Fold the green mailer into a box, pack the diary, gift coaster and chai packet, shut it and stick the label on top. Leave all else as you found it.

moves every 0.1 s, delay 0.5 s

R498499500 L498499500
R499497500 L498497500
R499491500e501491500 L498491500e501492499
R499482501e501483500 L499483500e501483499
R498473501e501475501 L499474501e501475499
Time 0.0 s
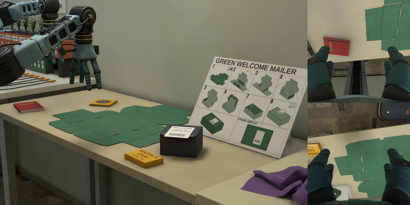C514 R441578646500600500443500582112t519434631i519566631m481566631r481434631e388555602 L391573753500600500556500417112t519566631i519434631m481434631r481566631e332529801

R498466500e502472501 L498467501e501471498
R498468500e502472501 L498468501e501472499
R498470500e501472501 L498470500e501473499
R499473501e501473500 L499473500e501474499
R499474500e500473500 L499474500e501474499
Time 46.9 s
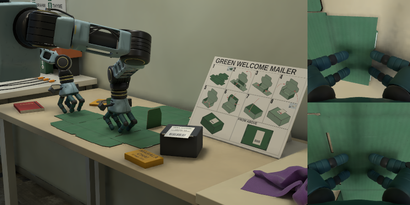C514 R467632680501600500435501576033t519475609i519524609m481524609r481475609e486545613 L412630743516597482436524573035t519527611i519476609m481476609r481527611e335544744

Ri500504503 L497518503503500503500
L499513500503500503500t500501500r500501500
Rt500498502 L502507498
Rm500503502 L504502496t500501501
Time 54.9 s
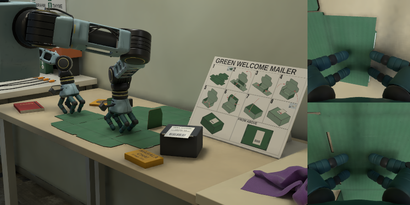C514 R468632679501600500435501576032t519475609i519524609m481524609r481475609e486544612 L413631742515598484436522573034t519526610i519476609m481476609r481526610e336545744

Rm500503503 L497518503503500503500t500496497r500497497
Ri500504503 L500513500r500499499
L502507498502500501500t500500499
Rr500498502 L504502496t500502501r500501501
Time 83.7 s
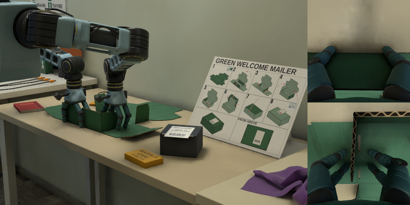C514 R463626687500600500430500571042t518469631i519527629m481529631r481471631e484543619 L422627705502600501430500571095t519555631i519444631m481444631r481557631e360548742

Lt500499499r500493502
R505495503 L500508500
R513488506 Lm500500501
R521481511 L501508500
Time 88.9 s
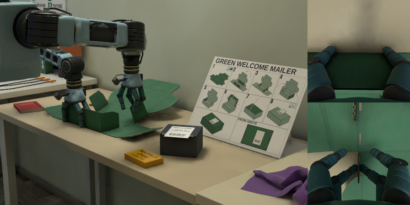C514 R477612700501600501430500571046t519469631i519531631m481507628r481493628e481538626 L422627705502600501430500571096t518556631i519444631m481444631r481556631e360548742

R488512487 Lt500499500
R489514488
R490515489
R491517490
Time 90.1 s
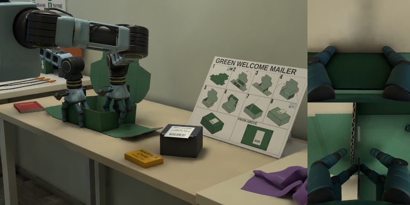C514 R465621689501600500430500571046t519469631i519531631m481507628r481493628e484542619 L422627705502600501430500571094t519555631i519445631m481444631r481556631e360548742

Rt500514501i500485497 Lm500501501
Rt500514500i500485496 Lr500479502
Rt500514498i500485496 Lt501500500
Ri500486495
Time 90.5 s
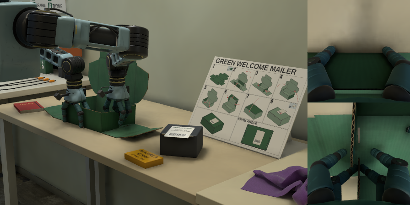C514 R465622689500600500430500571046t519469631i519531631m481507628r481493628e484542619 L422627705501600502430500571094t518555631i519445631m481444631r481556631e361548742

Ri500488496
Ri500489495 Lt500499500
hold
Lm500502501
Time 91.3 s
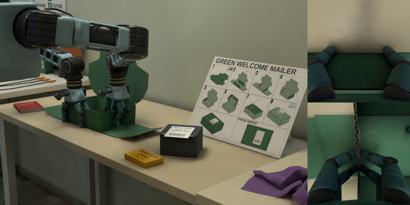C514 R465622689500600500430500571000t519492630i519508627m481507628r481493628e484542619 L422627705501600502430500571096t519556631i519444631m481444631r481556631e361548742

Rt500514493
Rt500514492i500489494 L502508499t500493500i500507500m500507500r500483501
R500504499 L501504498t500488498i500512499m500512500r500485499
R500507499 L500499497t500488496i500512498m500513499r500486498
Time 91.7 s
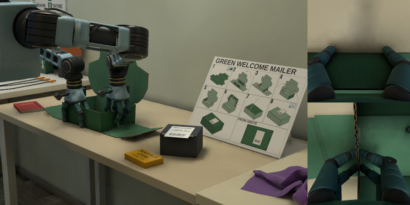C514 R465622689500600500430500571000t518492631i519506627m481507628r481493628e484542619 L422627705501600501430500571095t519555631i519444631m481444631r481556631e360548742

R500509499 L498495497t500487488i500512491m500514496r500485495
R500509499 L497486497t500484483i500517483m500514490r500483486
L497466497t500486485i500515483m500518483r500484483
L498447499t500490490i500512487m500515485r500487486
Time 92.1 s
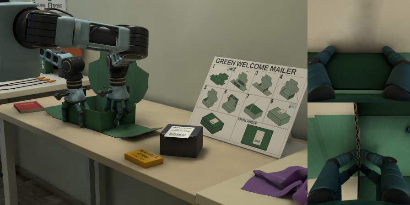C514 R465622689500600500430500571000t518495631i519508628m481507628r481493628e484542619 L422627705501600501430500571093t519554631i519445631m481444631r481556631e360548742

L497435501t500496496i500504494m500511488r500492490
L495436508498500499500i500503497m500504495r500497496
L487449524496500497500i500502498m500502497r500498498
L479466542493500494500t500494497i500510496m500508497r500492497e442480507
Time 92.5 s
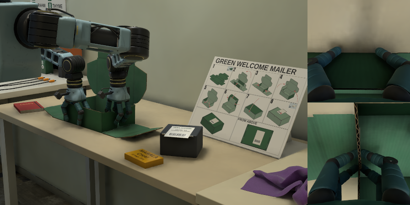C514 R465623689500600500430500571000t518496630i519509627m481507628r481493628e484542619 L422625704501600500430500571059t519536621i519461624m481458627r481540626e360547742

L472483556491500492500t500500499i500501500m500501500r500499500
L469495562490500490500t500496498i500506497m500507497r500493497
L468500564489500490500t500503501i500496501m500497500r500503501
L468503564489499490500
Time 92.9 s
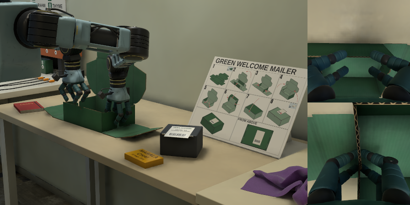C514 R465623689500600500430500571000t518496629i519509627m481507628r481493628e484542619 L421606704502600500430501571038t519526611i519472612m481473612r481527611e356539745

L469509563489499490500i500496501
L470517560489500489500
L473529555489500487500
L477541548489500487500r500501500
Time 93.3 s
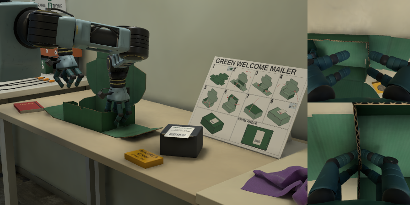C514 R465623689500600500430500571000t518496629i519510627m481507628r481493628e484542619 L413597721510599490431515571031t518524610i519477610m481476611r481523610e334534746

L482552539490500488500
L487554529492500491500
L493539516
L497520506
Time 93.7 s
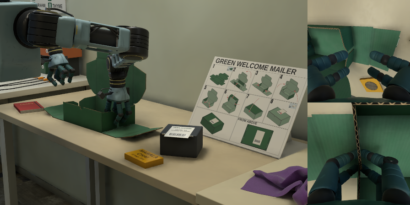C514 R465623689500600500430500571000t518496629i519510627m481507628r481493628e483542619 L403600742523594476433533567036t518526610i519474611m481474610r481525611e317534741

hold
hold
L501500498500500500500
hold
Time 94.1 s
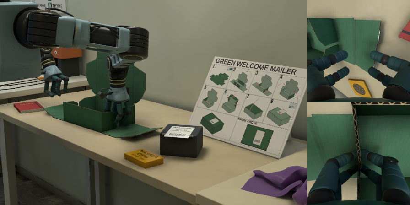C514 R465623689500600500430500571000t518496629i519510627m481507628r481493628e484542619 L396616757536586463440551561036t518526610i519474611m481474610r481526611e317538740

hold
L501508499501500501500
L501516499503500502500e508502503
Re499499503 L501523499505500504500
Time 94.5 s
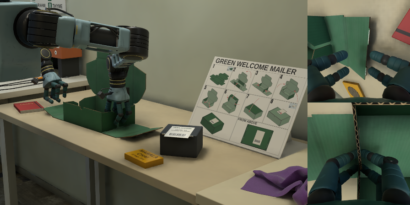C514 R465623689500600500430500571000t518496629i519510627m481507628r481493628e484542619 L395621759537585462441553561036t518526610i519474611m481474610r481526611e318540741

L503523497506500505500
L508516492504500505500
L512508486
L516501483
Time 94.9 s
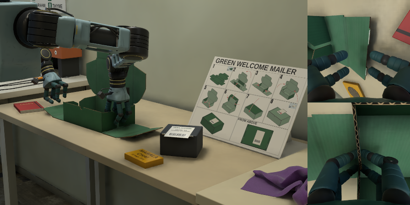C514 R465623689500600500430500571000t518496629i519510627m481507628r481493628e484542619 L396621759537585462441553560036t518526610i519474611m481474610r481526611e319540741

L517499482500500499500
L513491486495500495500
R500505499 L508482491490500490500t500501501
L504474494486500486500
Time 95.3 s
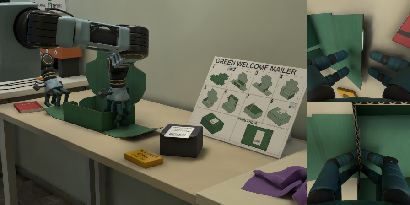C514 R465623689500600500430500571000t518496629i519510627m481507628r481493628e484542620 L396629758533588467438547563036t518526610i519474611m481474610r481526611e322542742

L504471495485500485500
L506470494485500485500
L509470492487500487500
Rt502497502 L513470487491500491500
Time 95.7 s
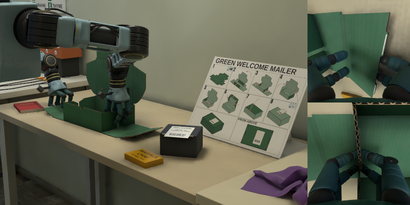C514 R465623689500600500430500571000t518496629i519510627m481507628r481493628e484542620 L402629753533588466438547563036t518526610i519474611m481474610r481526610e324542742

Rt503495502 L517470483495500495500t500499499
Rt503495502 L520470479
Rt502500500i500492497 L521471478
Rt500507498i500497499m500490496r500511495 L522473477r500499499
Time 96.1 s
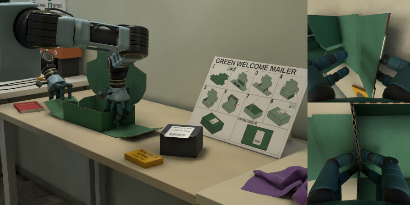C514 R465623689500600500430500571000t518496629i519510627m481507628r481493628e484542620 L403619751546575453447566553037t518527611i519474611m481474610r481527611e320542741

Rt498514495i500499500 L524475476
L525479475e508495504
L527483472
R500505499t498507496i500496499 L528488470
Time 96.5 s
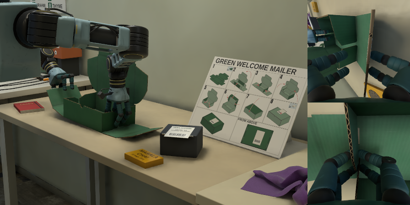C514 R465623689500600500430500571000t520488632i519503625m481507628r481493628e484542620 L409608745552567447453574548036t518526610i519474611m481474610r481527611e318540741

Rt498508495i500494498m500492497 L528491469
Rt499510493i500493497 L525496469
Rt500512493 L524501468t500501501
Rt501514493r500512495 L523508469
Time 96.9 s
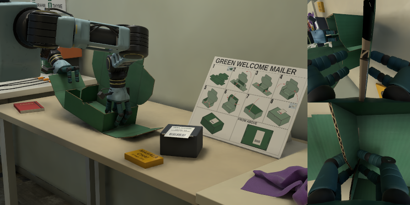C514 R465623689500600500430500571000t519491632i519505626m481505627r481491629e484542620 L415600739552567447453574548036t518526610i519474611m481474610r481526610e319539741

Rt501515493 L523512471
L518511479r500501501
L510507487r500502502
Rt500504500 L499507498500501500500r500503504
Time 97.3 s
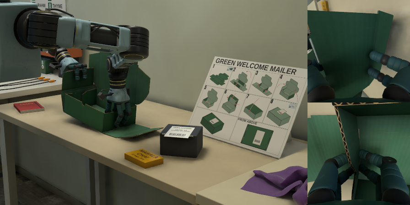C514 R465624689500600500430500571000t518493630i519506626m481505628r481491629e484542620 L425597728552567447453574548036t518526610i519474611m481474610r481526610e324539743

Rt501507499 L490510506501501501500r500504504e496499499
Rt501510498 L483513513501501502500t500499499r500504504e491499498
Rt501514495 L479513518501501502500r500503503e490498498
Rt501516493 L479515519501501502500
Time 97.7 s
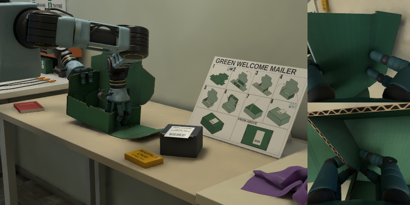C514 R465624688500600499430501571000t518492630i519507626m481505628r481490630e484542619 L432599721553567448452574548037t518527611i519474611m481474610r481524608e330541744

Rt502517491r500512495 L482518517502501502500r500501501
L489524510
L495527504502500501500r500499499
L500524499505500505500
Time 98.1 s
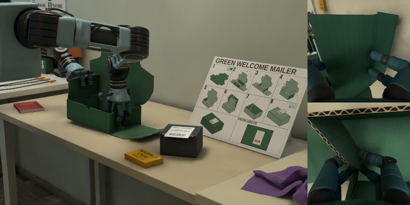C514 R465624689500600500430500571000t518492632i519507627m481505628r481490630e483542620 L430602722552569449452573549037t518527611i519474611m481474610r481527611e328541744

L503523494510500509500t500501501r500498499
L507521491513500512500r500498498
Rt499500497 L508521489513500513500
R500499502t499501496 L508520491514500513500t500501501r500497497e524497505
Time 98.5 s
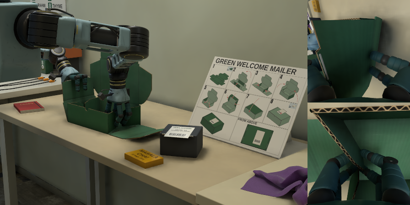C514 R465624689500600500430500571000t519495631i519510628m481506628r481490630e484542620 L423608728550570449451571550036t518526610i519474611m481474610r481528613e326542743

Rt501506495 L505518492514500513500t500501501r500496497e526494505
R498496502t502514493 L503517493515501513500r500496496e527496504
R498496502t503521491 L502516493515501513500
R498495502t503522491 L502516494515502513500r500495495
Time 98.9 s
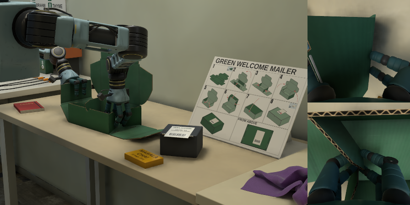C514 R465624688501600499429501571001t518493631i519510628m481503628r481494629e484542619 L422614730541581458443559557036t518526610i519474611m481474610r481529613e331541744

R498495502 L503517494516502513500
L503517493516502512500r500494494
L503516494515502512500
L499515497512502509500
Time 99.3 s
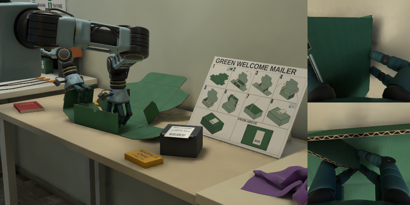C514 R465624688500600499429501570004t517485631i519505626m481505628r481493629e484542619 L423619729528591470435541564037t518527611i519474611m481474610r481529613e337540745

L496513501509502505500r500493493
L496509501
Lt501499499r500493493
L499502498
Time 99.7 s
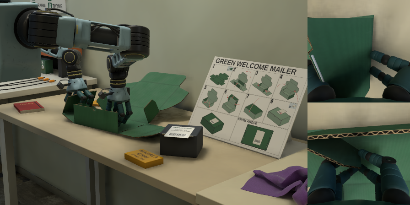C514 R466623688501600499429501570004t518487631i519506627m481505628r481493629e484541619 L423624730511598486430518569037t518527611i519474610m481474610r481529613e346540746

L500501497501501500500
hold
hold
hold
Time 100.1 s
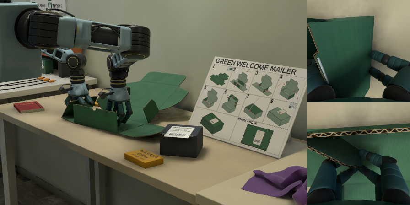C514 R466623688500600499429501570003t518488631i519508627m481505628r481493629e484541619 L421628731502600496429504570037t518527611i519474610m481474610r481527611e351541745

Lt499496499m500504499r500497498
Lr500499500
Lt499500500
Lm500503499r500499500
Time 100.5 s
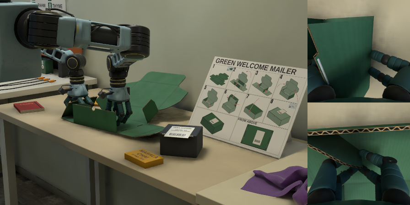C514 R465623688500600499429501570003t518488631i519508627m481505628r481493629e484541619 L421628731502600497429503571036t519526610i519474610m481474610r481526610e351541745

Lm500506499r500499500
Lr500499500
Lm500505500r500499500
Lm500505500r500499500
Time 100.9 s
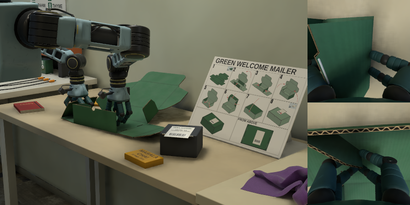C514 R465623688500600499429501570003t518488631i519508627m481505628r481493629e484541619 L421628731502600497429503571034t519524610i519474610m481477610r481527611e352541745

Lm500505500r500499500
Lm500505500r500499500
Lm500505500r500499500
Lm500505500r500499500
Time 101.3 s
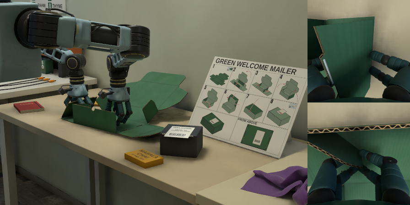C514 R465623688500600500429501570003t518489631i519508627m481505628r481493629e484541619 L421628731502600498430503571036t518526610i519474610m481481609r481528612e351541745

Lm500505500r500499500
Lm500505500r500499500
Lm500505500r500499500
Lt500498499i500502499m500501499r500497499
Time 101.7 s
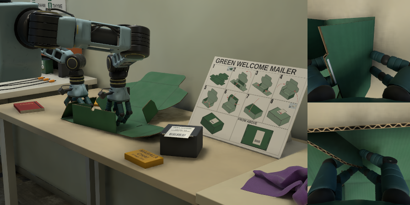C514 R465623688500600500429501570003t518489631i519508627m481505628r481493629e484541619 L421628731502600498430503571036t518526611i519474610m481486609r481530614e351541745

Lt500496499i500505498m500502498r500493498
hold
Lm500501498
hold
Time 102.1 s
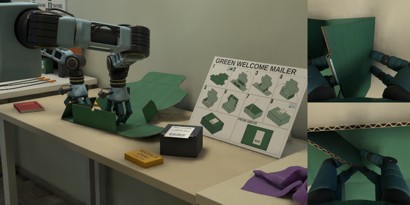C514 R465623688500600500429500570003t518489631i519508627m481505628r481493629e484541619 L421628731502600498430503571037t518526611i519474610m481492609r481531614e351541745

hold
hold
hold
L500501498502500501500
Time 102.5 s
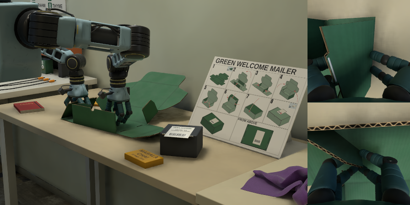C514 R465623688500600500429501570003t518489631i519508627m481505628r481493629e484541619 L421628731502600498430503571031t518525611i519478609m481495607r481530614e351541745

L499502499504500503500
L498502500505500504500
L499502500505500504500t500498498i500501499m500502500r500494497
L499501499503500503500
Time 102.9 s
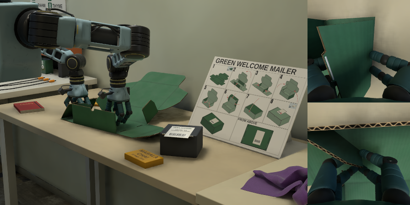C514 R465623688500600500429501570003t518489631i519508627m481505628r481493629e484541619 L421628731502600498430503571030t518525611i519479609m481495606r481529614e351541745

Lt500497498i500502499m500504500r500494496
Li500502499
hold
Li500502499
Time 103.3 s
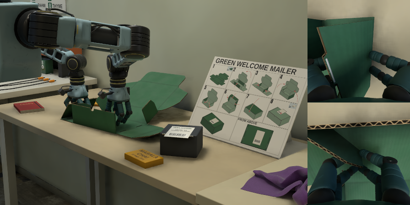C514 R465623688500600500429500570003t518489631i519508627m481505628r481493629e484541619 L420629732500600501430499571029t518524610i519479609m481495606r481528614e353541745

Lt500497499m500501500
L501500498500500499500
L501500498498500498500
L501500498497500496500
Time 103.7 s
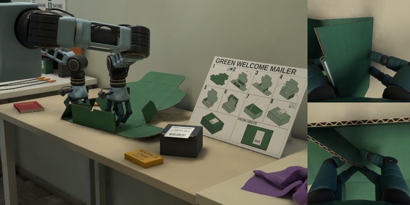C514 R465623688500600500429500570003t518490631i519509627m481505628r481493629e484541619 L420629732497600503430495571027t518523609i519480608m481498606r481527612e354541745

L501499497495500495500
L502499497496500495500
L501499497499500498500
L501499498502500502500e509498499
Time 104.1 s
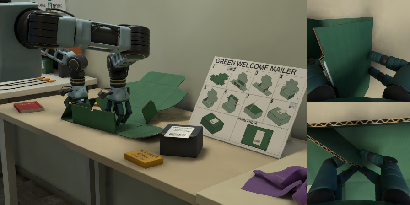C514 R465623688500600500429500570003t518490631i519509627m481505628r481493629e484541619 L420629732497600503430495571025t518523609i519482607m481499606r481526611e354541745

L501499498504500504500e513496499
L501499498505500504500
L501500498t500497499i500501499m500501500
hold
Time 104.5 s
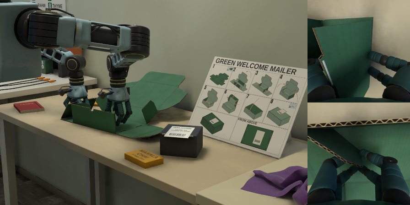C514 R465623688500600500429500570003t518490631i519509627m481505628r481493629e484541619 L420629732501600499430502571025t518523609i519482607m481500606r481526611e351541745

hold
hold
L501499498498500498500
L502499497496500496500
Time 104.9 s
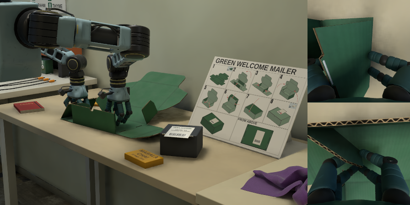C514 R465623688500600500429500570003t518490631i519509627m481505628r481493629e484541619 L420629732498600502430497571024t518522609i519482607m481500606r481525611e354540745

L502499497494500494500
L501500497495500494500
L501500497498500498500
L501500498502500502500
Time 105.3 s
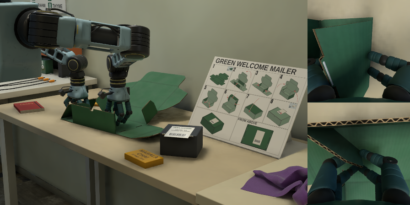C514 R465623688500600500429500570003t518490631i519509627m481505628r481493629e484541619 L420629732497600504430495571023t518522609i519483606m481500606r481525611e354540745

L501500498504500505500
L501500498506500505500
hold
hold
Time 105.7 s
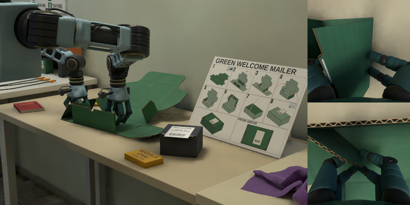C514 R465623688500600500429500570003t518490631i519509627m481505628r481493629e484541619 L420629732502600498430503571023t518522609i519483606m481500606r481525611e351540745

hold
L501499498498500498500t500497499i500502500m500501500
L501499497495500495500
L501500497493500493500i500500501
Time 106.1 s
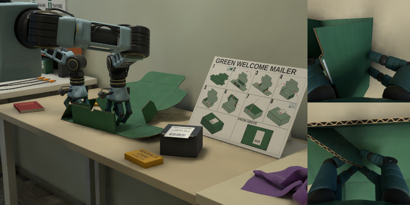C514 R465623688500600500429500570003t518490631i519509627m481505628r481493629e484541619 L420629732498600501430498571023t518522609i519483606m481500606r481525611e353540745

L501500497494500493500
L501500497498500497500
L501501497502500502500m500501498
L501501497505500505500i500501499
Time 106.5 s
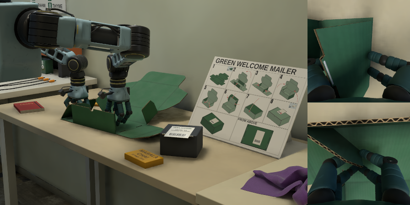C514 R465623688500600500429500570003t518490631i519509627m481505628r481493629e484541619 L420629732497600503430496571023t518522609i519483606m481500606r481525611e354540745

L501500498506500506500
L501500498505499504500
hold
hold
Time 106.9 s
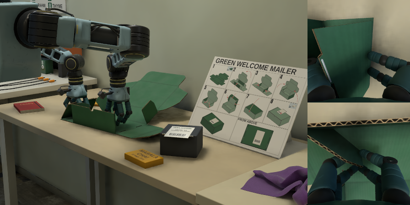C514 R465623688500600500429500570003t518490631i519509627m481505628r481493629e484541619 L420629732504600497430505571022t518522609i519483607m481501607r481525610e350541745

hold
L500500497497500498500
L501500497495500495500
L501500497493500492500i500499501m500502498
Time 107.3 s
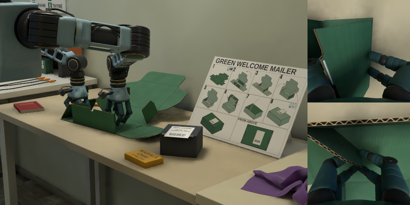C514 R465623688500600500429500570003t518490631i519509627m481505628r481493629e484541619 L420629732497600503430496571021t518522609i519484606m481501606r481525610e354541745

L501500497493500492500
L501500497497500496500
L501501497502500502500
L501501497506500506500
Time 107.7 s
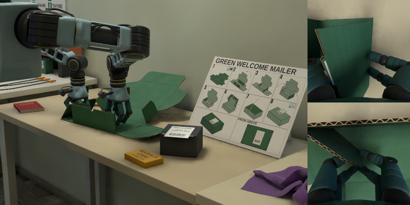C514 R465623688500600500429500570003t518490631i519509627m481505628r481493629e484541619 L420629732497600503430496571021t518522609i519484606m481501606r481524610e354541745

L501501497507500507500
L501500498506500505500t500498500i500501499
hold
hold
